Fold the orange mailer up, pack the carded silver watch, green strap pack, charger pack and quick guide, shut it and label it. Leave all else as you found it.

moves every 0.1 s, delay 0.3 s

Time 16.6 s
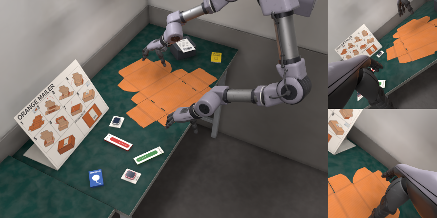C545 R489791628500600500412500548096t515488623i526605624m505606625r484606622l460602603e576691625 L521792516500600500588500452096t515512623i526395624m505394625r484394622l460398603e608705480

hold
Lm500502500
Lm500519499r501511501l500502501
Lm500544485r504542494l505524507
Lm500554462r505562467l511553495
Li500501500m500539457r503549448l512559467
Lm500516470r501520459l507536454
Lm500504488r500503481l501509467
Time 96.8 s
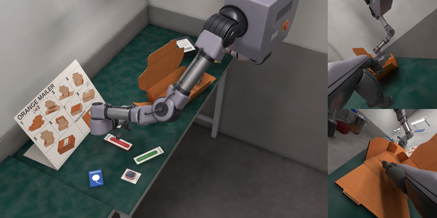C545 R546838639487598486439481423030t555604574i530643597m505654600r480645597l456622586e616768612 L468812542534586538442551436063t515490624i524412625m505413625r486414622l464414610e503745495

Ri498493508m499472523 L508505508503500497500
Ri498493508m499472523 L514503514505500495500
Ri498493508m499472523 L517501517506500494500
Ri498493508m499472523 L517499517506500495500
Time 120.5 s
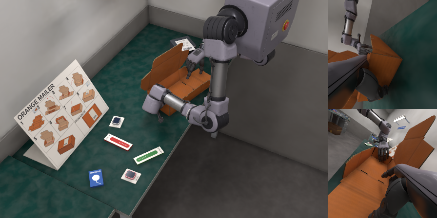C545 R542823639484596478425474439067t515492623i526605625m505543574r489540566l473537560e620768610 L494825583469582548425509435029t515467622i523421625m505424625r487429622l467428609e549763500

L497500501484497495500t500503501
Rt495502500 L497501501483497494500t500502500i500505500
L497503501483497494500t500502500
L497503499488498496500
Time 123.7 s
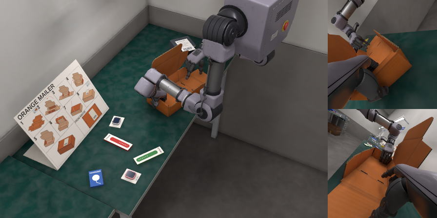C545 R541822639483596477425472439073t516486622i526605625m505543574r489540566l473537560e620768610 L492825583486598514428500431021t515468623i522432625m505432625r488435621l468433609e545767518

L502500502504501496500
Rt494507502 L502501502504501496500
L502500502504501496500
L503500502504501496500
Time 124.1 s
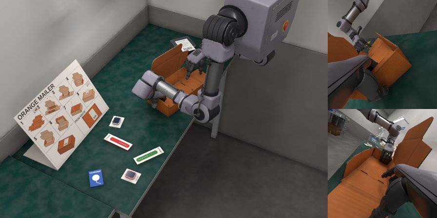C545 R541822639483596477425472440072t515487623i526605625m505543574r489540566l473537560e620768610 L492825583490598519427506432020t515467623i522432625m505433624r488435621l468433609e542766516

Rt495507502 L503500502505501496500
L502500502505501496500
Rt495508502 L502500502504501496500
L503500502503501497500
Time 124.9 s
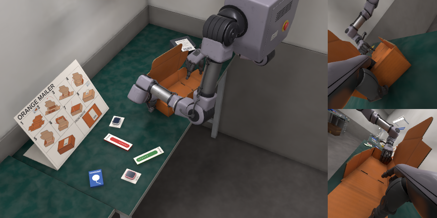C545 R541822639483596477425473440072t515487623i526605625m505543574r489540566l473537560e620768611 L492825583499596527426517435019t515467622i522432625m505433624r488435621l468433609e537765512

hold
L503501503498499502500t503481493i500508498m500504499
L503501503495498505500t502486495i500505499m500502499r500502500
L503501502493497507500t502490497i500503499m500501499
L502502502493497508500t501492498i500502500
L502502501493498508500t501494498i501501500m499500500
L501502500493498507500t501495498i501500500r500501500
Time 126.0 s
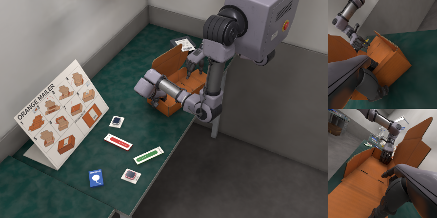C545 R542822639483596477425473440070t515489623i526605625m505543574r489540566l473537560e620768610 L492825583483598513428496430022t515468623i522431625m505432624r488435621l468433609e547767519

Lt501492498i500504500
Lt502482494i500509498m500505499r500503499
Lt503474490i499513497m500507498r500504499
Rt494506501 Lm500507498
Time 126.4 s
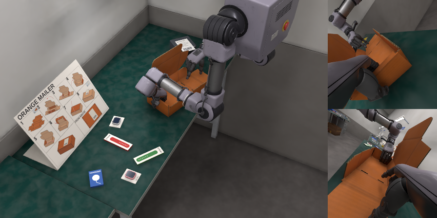C545 R542822639483596477425473440070t515489623i526605625m505543574r489540566l473537560e620768610 L492825583482598511428495430022t515468623i522431625m505432625r488434622l468435609e547767519

Rt494506501 L500502499500500500500t503475490i499513497m500508498r500504499l500502500
L500502499501501499500t503475489
L500501499503501497500r500504499
Rt494507501 L500501499503501497500m500508497r500504499
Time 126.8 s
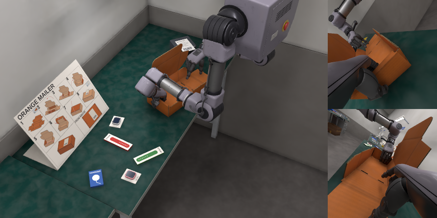C545 R542822639483596477425473440071t515488623i526605625m505543574r489540566l473537560e620768610 L492825583482598511428495430016t515465623i522433625m505434625r488436621l468435609e547767519

Rt494508501 L500501499503501497500
Rt494509502 L500501499504501496500
Rt495510502 L500500499504501496500
Rt495510502 L500500499504501496500
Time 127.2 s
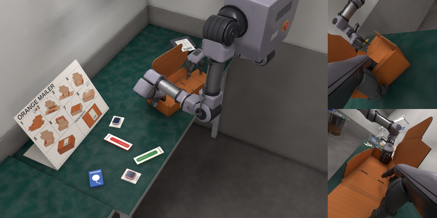C545 R542822639483596477425473440071t515488623i526605625m505543574r489540566l473537560e620768610 L492825582486598515427500431015t515464622i522433625m505434625r488436621l469437609e544767517

L500500500504501496500t504478491i499513496r500505498
L500500500504501496500
L500500500504501496500
L500500499504501496500
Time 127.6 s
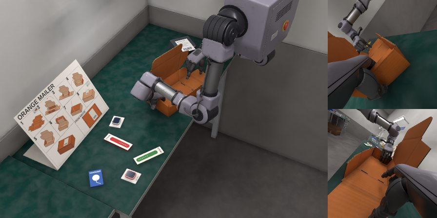C545 R542822639483596477425473440070t515489623i526605625m505543574r489540566l473537560e620768610 L492825582492597521426508433014t515463622i522433625m505434625r488435622l469437609e540766514

Rt494509502 L500500499504501496500
L500500499504500496500
L500500499504500496500
hold
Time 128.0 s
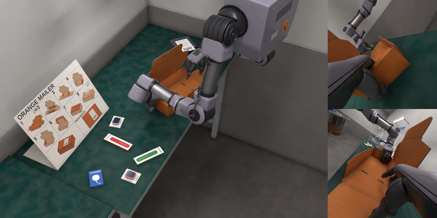C545 R542822639483596477425473439070t515489623i526605625m505543574r489540566l473537560e620768610 L491825582497597526426515435014t515463622i522434625m505434625r488435621l468436609e537765512

hold
hold
hold
Rt495508501
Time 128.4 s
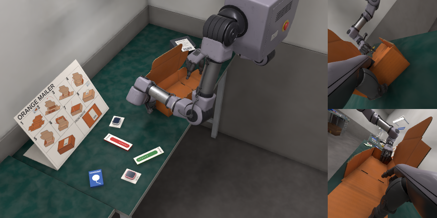C545 R542822639483596477425473440070t515489623i526605625m505543574r489540566l473537560e620768611 L491825582500596528426519435013t515462622i522434625m505434625r488435621l468436609e535765511

hold
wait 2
Rt495510502 L502500501496499504500t503482493i500511497r500505499
L503500502492498509500t502486495i500509497m500507497r500504499
Rt495510502 L503500502490497511500t502489497i500507498r500504499
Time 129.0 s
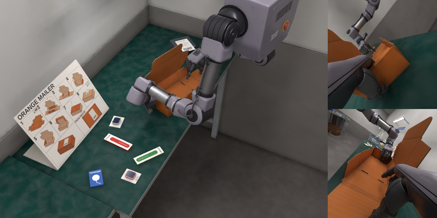C545 R542822639483596477425473440070t515489623i526605625m505543574r489540566l473537560e620768611 L491825582500596528426519435013t515462622i522434625m505434625r488435621l468436609e535765511

Rt495509502 L503501502489496511500t502490497i501506498m500505498r500503499
L502502501489496511500t502491497i501504499m500504499r499502500
L502502501490496511500t501491497i501503499m500503499r499501500
L501502500493497507500i501502500m500502499r499501500
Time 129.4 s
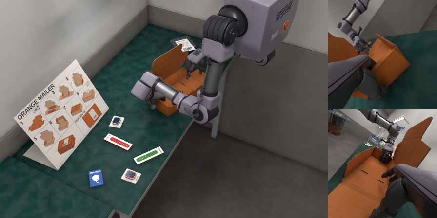C545 R542822639483596477425473439070t515489623i526605625m505543574r489540566l473537560e620768611 L492825582486598515427500431015t515465623i522435625m505435624r488437621l468437609e544767516

Rt494508501 Li501502500r499501500
Li501501500m500501500r499501500
L499502498499500501500i501502500m500502500r499501500
Rt494508501 Li501502500r499501500
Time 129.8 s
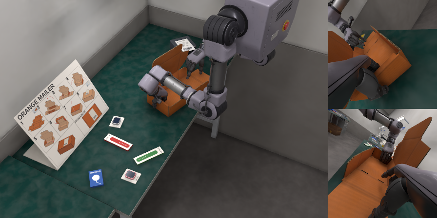C545 R542822639483596477425473439070t515489623i526605625m505543574r489540566l473537560e620768611 L492825583476597506430487429016t515466623i522435624m505436624r488437621l468437609e551768522

Rt494507501 Li501502500r499501500
Li501502500r499501500
Li501502500r499501500
Rt494506501 Lt502486495i501504499m500503499r499502500
Lt503476490i500509498m500506498r500503499
L499502498500500500500t504473488i500511497m500507498r500504499
Rt494506501 L499502498502501498500r500504499
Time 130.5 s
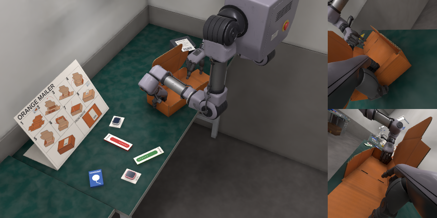C545 R542822639483596477425473439070t515489623i526605625m505543574r489540566l473537560e620768610 L492825583476597506430487429016t515466623i522435624m505436624r488437622l468437609e551768523

L499502498503501497500r500503499
Rt494506500 L499501498504501496500m500506498r500503499
Rt494506500 L500501499505501495500r500504499
Rt494505500 L500501499505502495500
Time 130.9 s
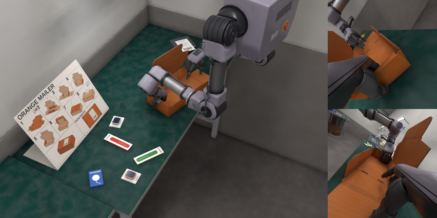C545 R542822639483596477425473440071t515488623i526605625m505543574r489540566l473537560e620768610 L492825582478597508429490430012t515463623i522437624m505437624r488438621l468437609e549767521

L500501499505502495500
Rt494506501 L500501499505501495500r500504499
Rt494506501 L500501499505501494500t503477490i500510497m500507497r500505498
L500500499505501494500i500510497r500505498
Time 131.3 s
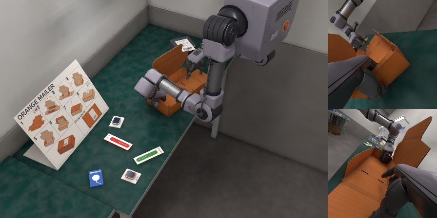C545 R542822639483596478425473439071t515488622i526605625m505543574r489540566l473537560e620768611 L492825582485598515427499431011t515463622i522436624m505437624r488438622l468437609e544767516

L500500499505501495500i500510497r500505498
L500500499505501495500i500510497r500505498
L500500499505502494500t504478491i500510497r500506498
L500500499506502494500i500510497r500506498
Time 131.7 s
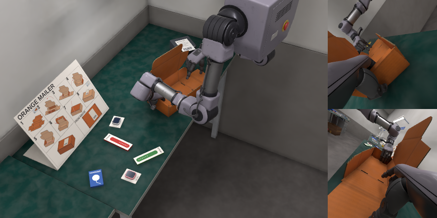C545 R542822639483596477425473440071t515488622i526605625m505543574r489540566l473537560e620768610 L491825582493597521427509433010t515462622i522436625m505437624r488438622l468437609e539766513

Rt494506501 L500500500505501495500t504479491i500511497r500506498
L500500500503500497500i500510497m500508497r500506498
Rt495506501 Li500509497r500506498l500501500
Li500508497r500506498
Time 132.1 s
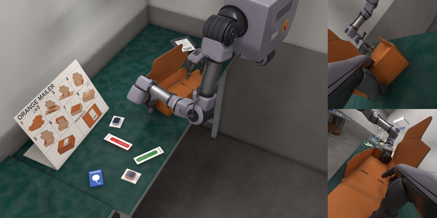C545 R542822639483596477425473439071t515488622i526605625m505543574r489540566l473537560e620768610 L491825581500596528426519436008t515460622i522437625m505437624r488438622l468436609e535764511

Li500508497r500506498
Rt494505500 Lt504481492i500507498r500505498l500501500
Li500507498r500505498l500502500
Li500507498r500505498l500502500
Rt495506501 L502500502t504484493i500506498m500505498r500505498l500502500
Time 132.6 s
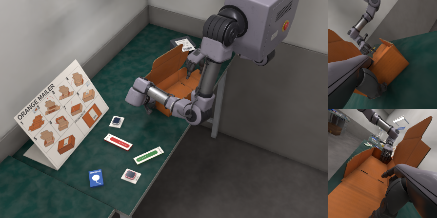C545 R542822639483596477425473439071t515488622i526605625m505543574r489540566l473537560e620768611 L491825581502596529426521436006t515459621i522439624m505439624r488439622l469437609e534764510

L503500502496499504500t503488495i501504498m500503498r499505498l500502500
L504500503492497509500t503490497i501502499r499504498l500501500
L505500504490496512500t502493498i501502500m500502499r499504499l499501500
L504501504489496512500t502493498i501501500r499502499l500501500
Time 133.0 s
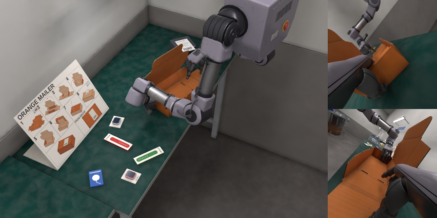C545 R542822639483596478425473439071t515488622i526605625m505543574r489540566l473537560e620768611 L491825581501596528426520436006t515460622i522439625m505439624r488439622l469438609e535765511

L504501503488496512500t502493498i501501500m500501500r499502499
L503501503489496511500t502493498i501500500
L502501502493498507500i501500500m499500500r499501500
L501502500497499503500i501499500r499500500
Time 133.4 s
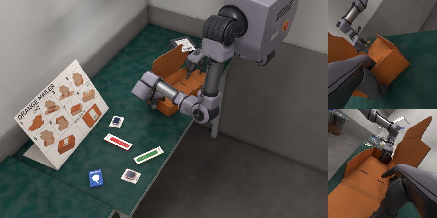C545 R542822639483596478425473439071t515488622i526605625m505543574r489540566l473537560e620768611 L492825582484598514428498431009t515462623i522438625m505439624r488440621l469439609e547767518

Lt501490497i501501500m500502500r499500500
Li501501500m500502500
Rt494506501 Li501501500
Lt501489497i501501500
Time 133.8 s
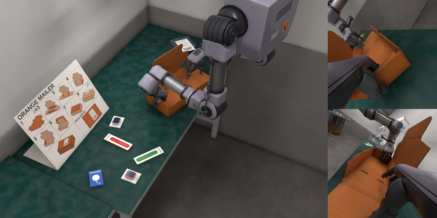C545 R542822639483596478425473439071t515488622i526605625m505543574r489540566l473537560e620768611 L492825582476597505430486430011t516464623i522438624m505438624r488440621l469439609e551768523

Lt502480493i500506499m500504499r500501500l500501500
Rt494506501 Lt503473488i500510497m500506498r500502500
Rt494505501 L501502500501500499500i500509497l500502500
L501501501503501497500t504475488i500509497m500506497r500502499
L501501501505501495500r500503499
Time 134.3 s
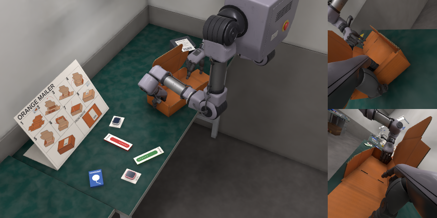C545 R542822639483596477425473439072t515487622i526605625m505543574r489540566l473537560e620768610 L491825582476597505430486430005t515461623i522441624m505441624r488441621l469440609e551768522

Rt494506501 L501501501506502494500l500502500
L501501501505502494500m500506498r500502499
L501501501505501495500
L501501501505501495500
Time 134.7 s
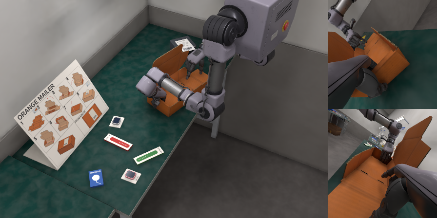C545 R541822639483596477425473439072t515487622i526605625m505543574r489540566l473537560e620768610 L491825582481598511428494430004t515460623i522441624m505441624r488441621l470442609e547767518

L501501501506501495500
L501500501506501494500i500508497
L501500501506501494500t504477489i500508497l500502499
L501500501505502494500i500508497l500503499
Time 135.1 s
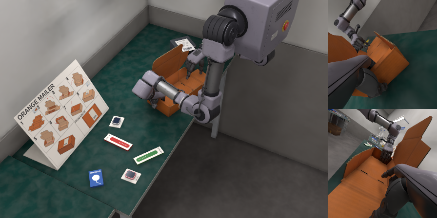C545 R542822639483596477425473440072t515487622i526605625m505543574r489540566l473537560e620768610 L491825581488598518427504432004t515460622i522441624m505441624r488441621l470441610e542766515

L501500501505501495500i500508497
L501500501506501494500i500508497l500503499
Rt495506500 L501500501506501494500i500508497l500503499
L501500501504501496500l500503499
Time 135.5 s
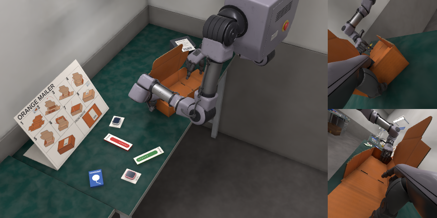C545 R542822639483596477425473440072t515487622i526605625m505543574r489540566l473537560e620768610 L491825581496597524426514434004t515459622i522440624m505441624r488440621l469440609e537765512

Lt503478490l500504499
Rt495506501 L502500502502499499500l500503499
Ll500503499
Li500508498l500503499
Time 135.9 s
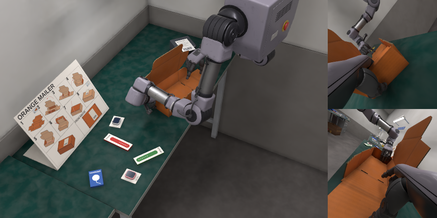C545 R542822639483596478425473439071t515488622i526605625m505543574r489540566l473537560e620768611 L491825581502596529426520436004t515459622i522440624m505441625r488440621l469439609e534764511

Li500508498l500503499
Li500508497l500503499
Li500508497l500503499
Li500508497l500503499
Li500508497l500502500
Li500508497l500502500
Li500508497
Li500508497m500507496l500504499
Li500508497l500504499
Li500508497l500503499
Li500508497
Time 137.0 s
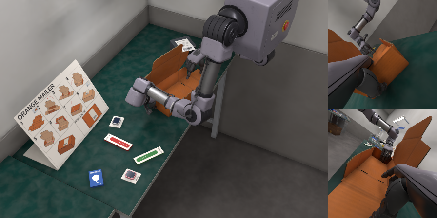C545 R542822639483596478425473439071t515488622i526605625m505543574r489540566l473537560e620768611 L491825581502596529426521436004t515459622i522440625m505441624r488440621l469439609e534764510

Li500508497
L502500502502499502500t503482493i500506498m500506497l500502500
L503499501507499508500t503486495i501504499m500505498
L503499500511498513500t502488496i501503499m500504498r500502499
L504499499512497515500t502489496i501502499l500503499
L503498499511497515500t501490496i501502499m500503498
L502498498512497516500t501491497i501501500r500501500
L501500498511498514500i501501500l500501500
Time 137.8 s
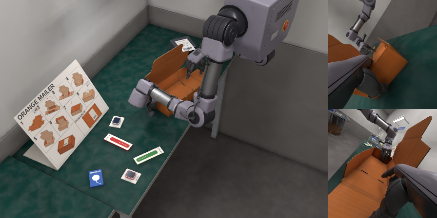C545 R542822639483596478425473439071t515488622i526605625m505543574r489540566l473537560e620768611 L491825581489592538425518437005t515460623i522440625m505441624r488440621l469439609e540763503

L501503499508498510500t500491497i501501500m500503499
L500506499505499507500i501502500r500502499
L501510499
L501513499t498491497l500502500
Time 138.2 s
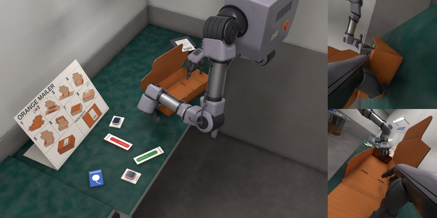C545 R542822639483596477425473439071t515488622i526605625m505543574r489540566l473537560e620768611 L491824581471581550424512436006t516461623i522440625m505440624r488440621l469439609e546761497

L501513499t500490496i500505498r500501500l500501500
hold
hold
Lt501490497
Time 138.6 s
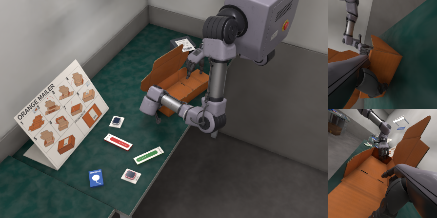C545 R542822639483596478425473439071t515488622i526605625m505543574r489540566l473537560e620768611 L491825581469580551424511436005t515460623i522440625m505440624r488440621l469439609e546761497

hold
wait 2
L501513499
Rt494506501 L501515499
L501516499
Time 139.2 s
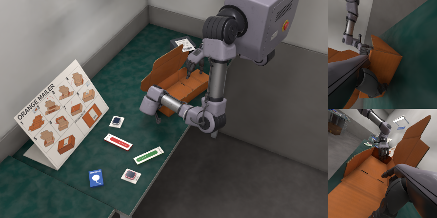C545 R542822639484596478425473439071t516488622i526605625m505543574r489540566l473537560e620768610 L491825581469581550424511436005t515460623i522441625m505440624r488439621l469438609e546761497

L501517499
hold
Rt494506501
hold
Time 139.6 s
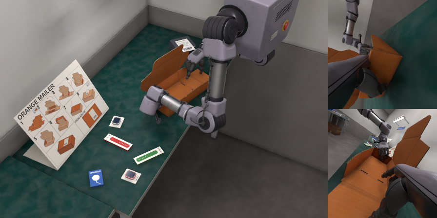C545 R541822639483596478425473439072t515487622i526605625m505543574r489540566l473537560e620768610 L491825581469581550425512435005t515460623i522441625m505440624r488439621l469438609e546761497

hold
L501517499
hold
hold
Rt493506500
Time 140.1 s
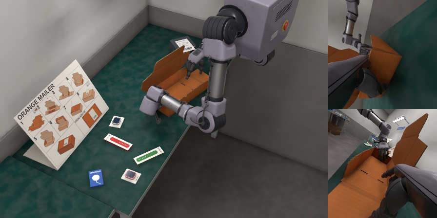C545 R541822639483596478425473440072t515487622i526605625m505543574r489540566l473537560e620768610 L491825581469581550424512435005t515460623i522441624m505440624r488440621l469438609e546762497

hold
hold
Rt493506501
hold
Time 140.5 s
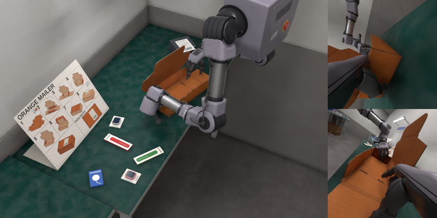C545 R542822639484596478425473439071t515488622i526605625m505543574r489540566l473537560e620768610 L491825581469581550424512435005t515460623i522441624m505440624r488440621l469438609e546762497

hold
hold
hold
hold
hold
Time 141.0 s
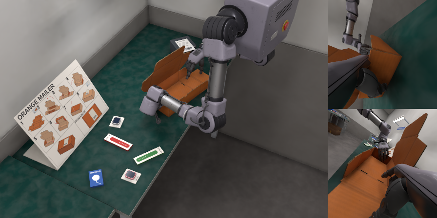C545 R541822639483596477425473440072t515487622i526605625m505543574r489540566l473537560e620768610 L491825581469581550425512435005t515460623i522441624m505440624r488440621l469438609e546762497

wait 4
Rt493506500
hold
hold
Rt493506501
hold
hold
hold
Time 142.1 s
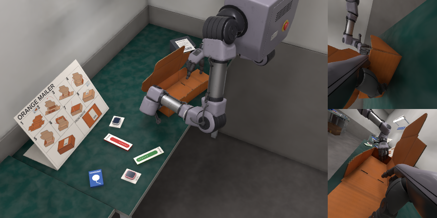C545 R542822639483596478425473439071t515487622i526605625m505543574r489540566l473537560e620768610 L491825581469581550424512435005t515460623i522441624m505440624r488440621l469438609e546762497

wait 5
Rt493506500
hold
R501509497 Lt501492497i500504499
R500496497t493507501 L501512499t501496499i500502500m500501500r500501500
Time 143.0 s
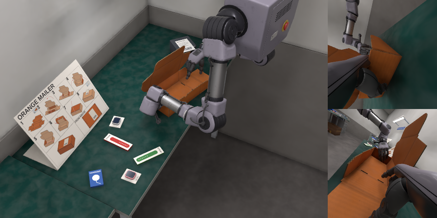C545 R542822639483596477425473440072t515487622i526605625m505543574r489540566l473537560e620768610 L491825581469581550425512435005t515460623i522441624m505440624r488440621l469438609e546762497

R501478498496499504500 L502507500t500501500i500499500m500499500r500499500l500499500
R506467503499503502500t501501501 L503502502
R515469509502507500500t505496501 L504498502t500501500i500499500m500499500r500499500l500499500
R521477511504510498500t506495500 L504496500500501499500i500499500r500498500l500498500
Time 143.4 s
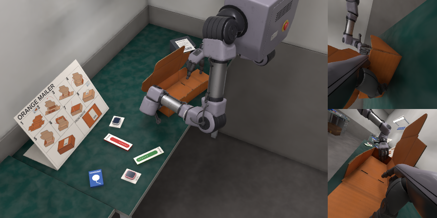C545 R541820638482595476426471439066t509493623i526605625m505543574r489540566l473537560e621768610 L491825581469581550424511435006t515461623i522440625m505440625r488439622l469438609e547762497

R523483514506512497500t504496500 L504495499494501492500t500501500i500497500m500497500r500497500l499497500
R521487514506513497500 L501495497490501488500t500508500i501494500m500494500r499494500l499493500
R520487514506513496500 L501496496489501487500t500511500i501493500m500494500
R514491510504509497500 L502497496488502487500t500509501i500495501r500496500
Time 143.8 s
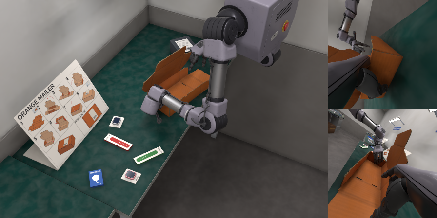C545 R548808642481597482419475447070t514489623i526605625m505543574r489540566l473537560e632767608 L493824581471582550424512436010t515463623i522439625m505439625r488438622l468437610e546762497

R506497504502504499500 L502497497488502486500i500498501m500498501l500499500
L501497497488501486500
L501497496488501486500
L503497496488502486500
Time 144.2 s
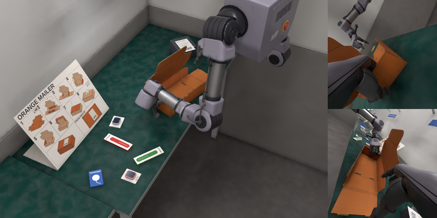C545 R555804647484598492411482458071t515488623i526605625m505543574r489540566l473537560e639766607 L495822579489593535425516435027t515474624i522431625m505432625r487432622l467430610e541763502

L503498497489502486500
L501499498492501490500
R500501500
hold
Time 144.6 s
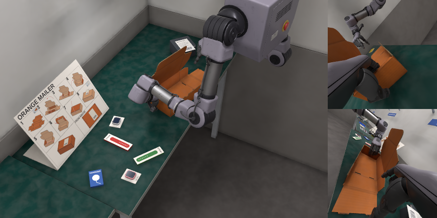C545 R555804647483598492411482458071t515488623i526605625m505543574r489540566l473537560e639766607 L496821577509598519427519434028t515474624i522431626m505432626r487431622l467430610e535764509

Lt500498500i500502500m500502500r500501500l500501500
Lt500495500i500505500m500505500r500504500l501505500
Lt500495500i499506500m500506500r500505500l501505500
Lt500495500i499506500m500506500r500505500l501505500
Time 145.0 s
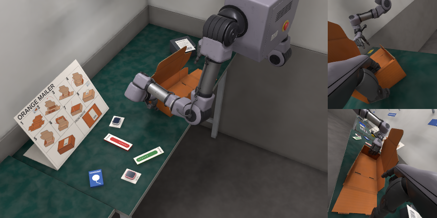C545 R555804647483598492411482458071t515488623i526605625m505543574r489540566l473537560e639766607 L497820576515598514428520433028t515474624i522432626m505432626r487431622l467430610e534764511

Lt500496500i500501500m500506500r500505500l501506500
Lt500496500m500506500r500505500l501506500
Lt500496500m500500499r500505500l501506500
Lt500496500m500499499r500505500l501506500
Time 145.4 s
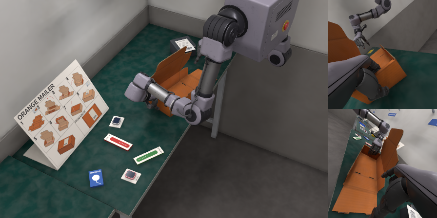C545 R555804647483598492411482458071t515488623i526605625m505543574r489540566l473537560e639766607 L497820577515598514428520433016t515469624i522438626m505438626r488437622l468436610e534764511

Lt500495500r500505500l500502500
Lt500496499i500504499m500502500r500501500l500502499
Lt502485494i499510497m500505498r500503499
Lt503475488i499514495m500508497r500505498l500503499
